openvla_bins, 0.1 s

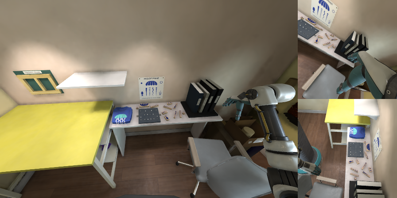R 489 71 595, 0 80 60, 2 -60 80, 96, tips 15 -12 123, 21 106 124, 4 106 125, -13 107 122, -28 104 102. Base. Head 1 36. Camera 827, 0 -80 -60

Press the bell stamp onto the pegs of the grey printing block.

128 129 129 128 129 129 255 128 128 128 128 128 128 128 128 128 128 128 128 128 128 128 128 128 128 128 128
